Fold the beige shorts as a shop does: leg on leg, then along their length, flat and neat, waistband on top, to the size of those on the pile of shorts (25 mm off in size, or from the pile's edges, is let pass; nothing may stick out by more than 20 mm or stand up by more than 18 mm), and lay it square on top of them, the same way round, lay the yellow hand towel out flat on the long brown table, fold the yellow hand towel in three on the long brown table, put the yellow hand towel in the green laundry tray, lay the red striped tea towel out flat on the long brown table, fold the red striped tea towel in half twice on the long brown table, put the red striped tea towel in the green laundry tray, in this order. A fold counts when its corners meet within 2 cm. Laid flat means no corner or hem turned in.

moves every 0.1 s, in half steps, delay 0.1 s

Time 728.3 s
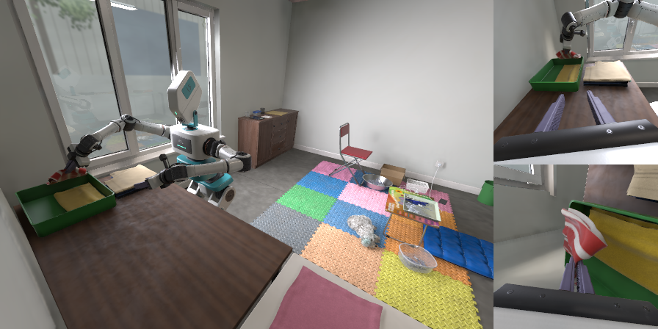C524 R254637509429570508559566454006e313581577 L379627467417542537541500591055e500601480

R524524482
R515516489
hold
R500500500
hold
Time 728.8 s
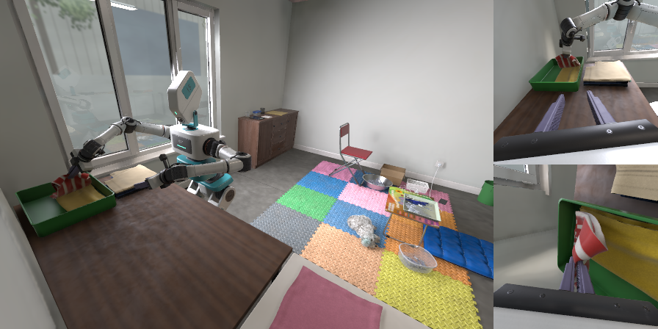C524 R259642505429570508560566454006e315583574 L379627467417542537541500591055e500601480

hold
hold
hold
hold
hold
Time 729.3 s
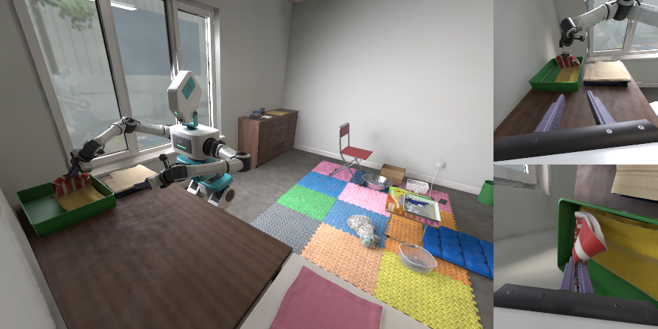C524 R259642505429570508560566454006e315583574 L379627467417542537541500591055e500601480

hold
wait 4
R509504493498500499500
R519508484
R522510481498500499500
R522510481
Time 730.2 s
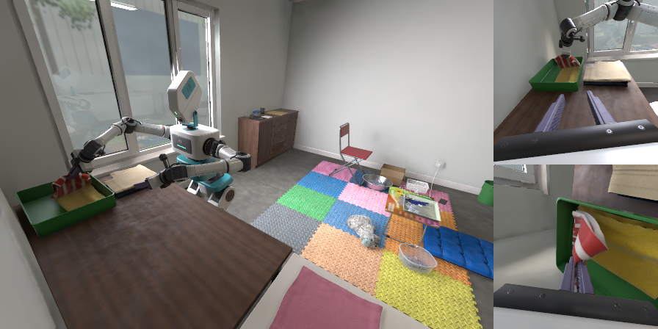C524 R261643503429570507560565454006e316584573 L379627467417542537541500591055e500601480

R521510480499500497500
R521510480499500497500
R522510481
R522510483498500499500
R519512484497500497500
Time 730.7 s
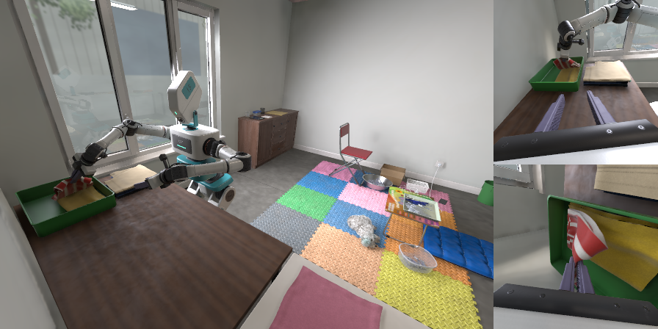C524 R267645498430572506561564453006e320587568 L379627467417542537541500591055e500601480

R518514486496500494500
R518514486496500494500
R518514486495500496500
R518514486493500495500
R518514486496500494500
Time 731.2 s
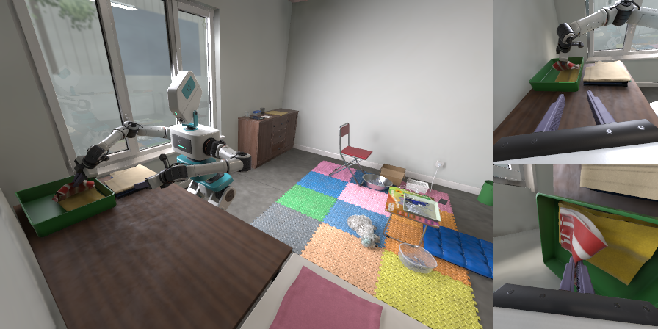C524 R272649494433575504564559451006e322589566 L379627467417542537541500591055e500601480

R516514487496500494500
R518514488496500494500
R518516488494500493500
R516518487493500491500
R515520489493500491500
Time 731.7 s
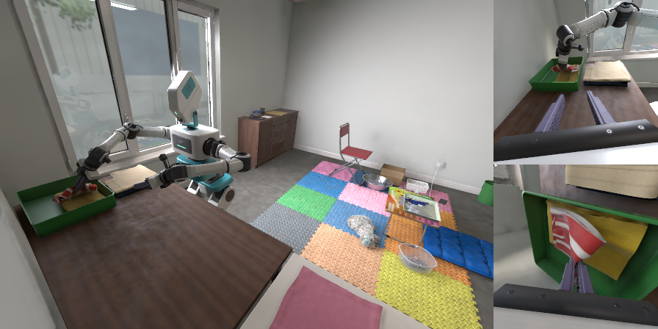C524 R277653490438578500567553448006e322590564 L379627467417542537541500591055e500601480

R515520489495500492500
R515520489495500492500
R513518488492500493500
R508510495
R503504499
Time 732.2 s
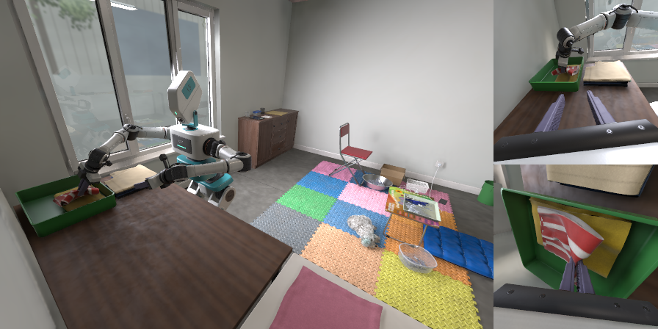C524 R281659487444583495571545445006e321593565 L379627467417542537541500591055e500601480

hold
R500500500
hold
R500500500
R503510497499500497500
R509520493498500495500
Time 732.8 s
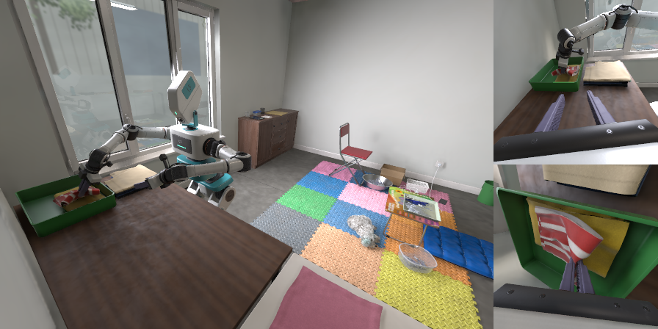C524 R282659487445583495571544445006e321593565 L379627467417542537541500591055e500601480

R510522491
R509520493497500497500
R508520495
R506520496
R507520494
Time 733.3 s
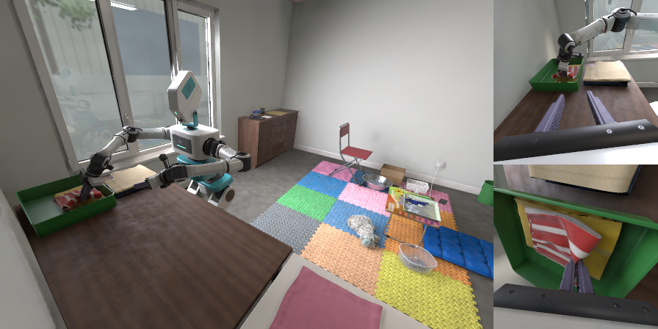C524 R284665485447585493573541444006e321596564 L379627467417542537541500591055e500601480

R506518496
R503510497
hold
R500500500
hold
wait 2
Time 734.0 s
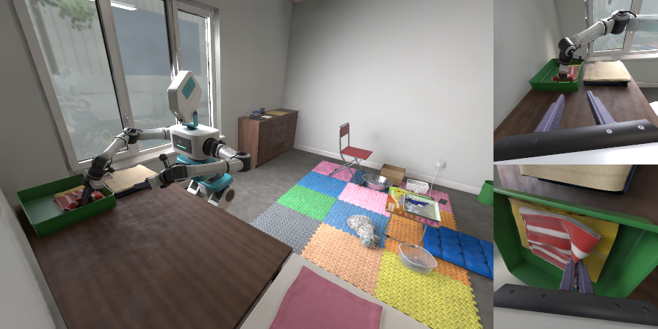C524 R285668484447585493573541445006e322598563 L379627467417542537541500591055e500601480

R501498498498500499510
R503496497497500497514
R506494496496500494500
R506494496496500494524
R506494496
R506494496497500497517
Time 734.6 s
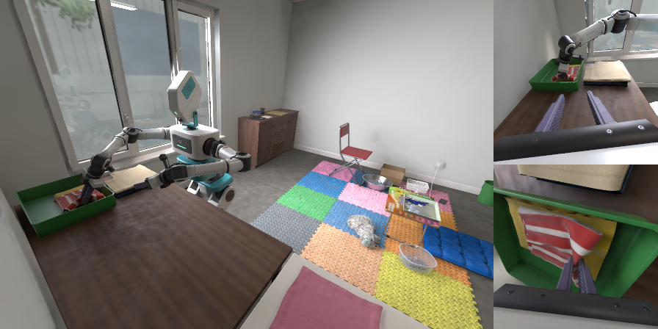C524 R286667483450586491574537444023e321597564 L379627467417542537541500591055e500601480

R506494496496500494500
R504496495496500494510
R504496495497500497500
R505492498497500497500
R504484500496500494500
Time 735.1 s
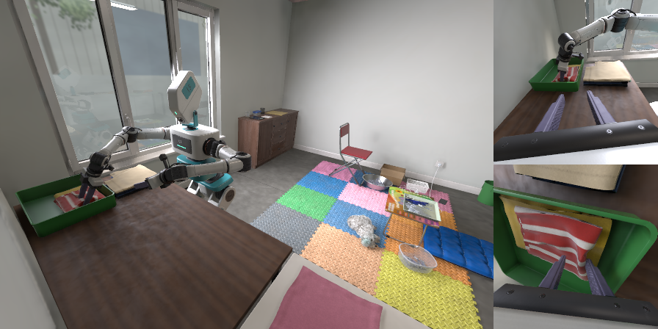C524 R287666482453588488575532443050e320596564 L379627467417542537541500591055e500601480

R504478500496500494503
R504476500498500495500
R504474500497500497500
R502472501495500496500
R501472503496500494500
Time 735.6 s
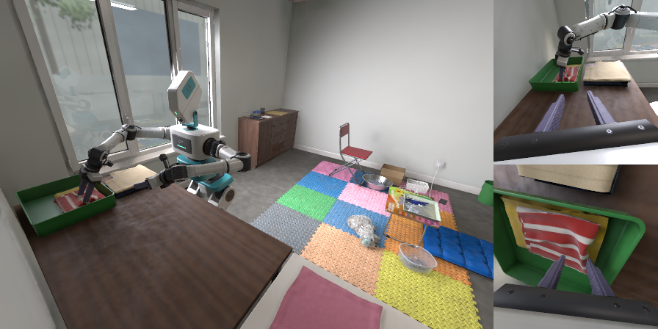C524 R289660482457589485577527442053e319593567 L379627467417542537541500591055e500601480

R487468516498500495500
R471462532498500495503
R461458539496502494500
R461460539496500494500
R464460538498500495500
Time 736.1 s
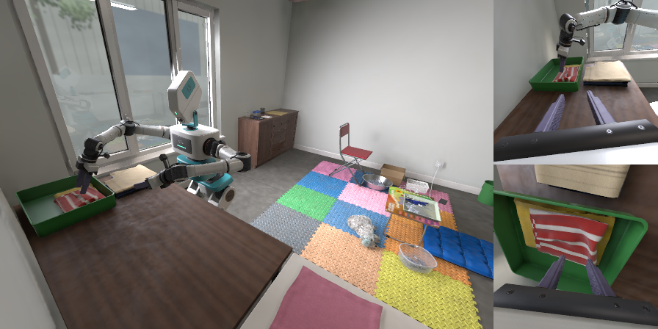C524 R283650488462591482577521440053e312588575 L379627467417542537541500591055e500601480

R467462535497500497500
R479476522
hold
hold
hold
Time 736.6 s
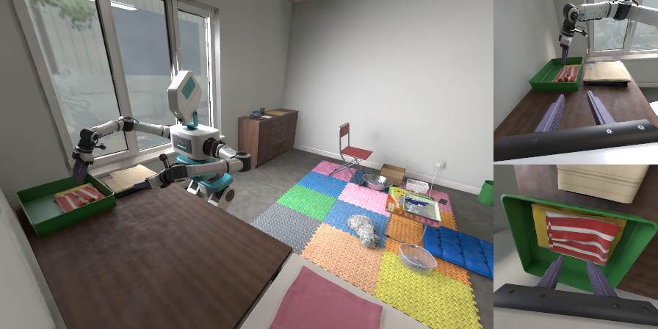C524 R277643495464591480578517440056e307584583 L379627467417542537541500591055e500601480

hold
hold
R480514497496500499491
R462528494490500498484
R453536493488500498500
R454534491488498498487
